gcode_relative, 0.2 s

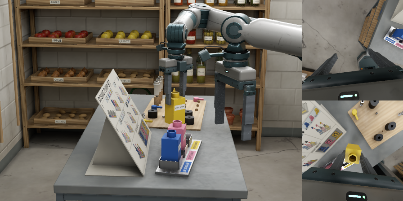R 564 -309 153, 0 0 -100, -97 -25 0, 55. L 674 311 254, 0 0 -100, 0 -100 0, 128. Base. Camera 1323 1401 679, -35 -90 -27, -93 36 0

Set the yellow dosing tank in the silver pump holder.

T1 G91 G1 X3.4 Y19.9 Z4.6 A-0.1 B0.0 C7.7 S45.5
